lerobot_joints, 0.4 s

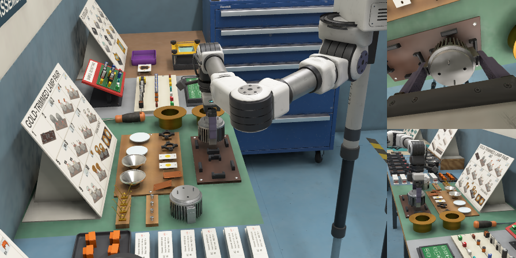R joints -42 86 91 132 93 92 94, 565 -147 75, -1 -1 -100, -6 -100 1, 98. Torso joints 593. Base. Camera 766 1242 741, -10 -90 -43, -99 12 -2
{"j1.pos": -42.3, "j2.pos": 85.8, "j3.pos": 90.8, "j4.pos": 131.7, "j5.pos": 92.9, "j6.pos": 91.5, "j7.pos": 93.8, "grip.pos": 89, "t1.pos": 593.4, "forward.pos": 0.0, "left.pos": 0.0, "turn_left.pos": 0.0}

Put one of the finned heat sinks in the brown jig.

{"j1.pos": -41.6, "j2.pos": 85.4, "j3.pos": 91.6, "j4.pos": 131.6, "j5.pos": 93.8, "j6.pos": 91.1, "j7.pos": 93.2, "grip.pos": 80, "t1.pos": 593.6, "forward.pos": -0.2, "left.pos": 0.0, "turn_left.pos": 0.0}
